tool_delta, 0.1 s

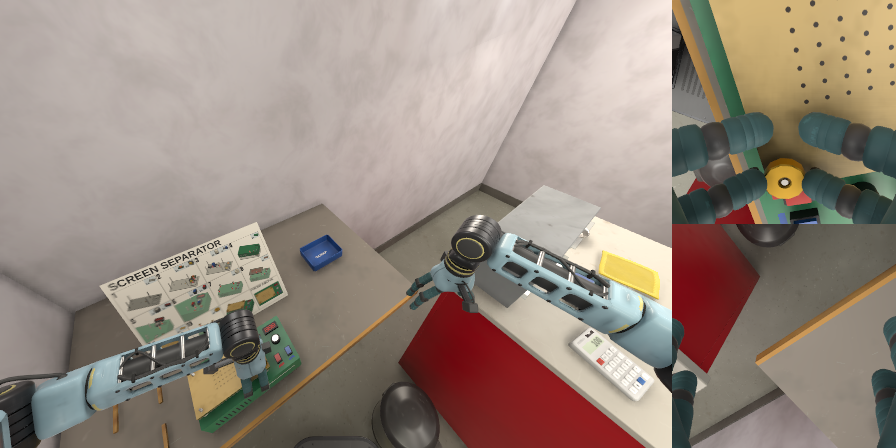R 257 521 282, 0 100 0, -100 0 0, 112, tips 19 -66 131, 19 66 131, -19 66 131, -19 -66 131. L -210 681 167, -8 100 -4, -39 0 92, 11, tips 19 15 107, 19 -13 106, -19 -17 108, -19 18 109. Base. Head 0 43. Camera 776, 0 68 73, 100 0 0

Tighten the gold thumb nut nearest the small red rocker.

R500500500t500500500i500500500m500500500r500500500 L498510500495500559499t500500500i500500500m500504498r500495497 B500500500
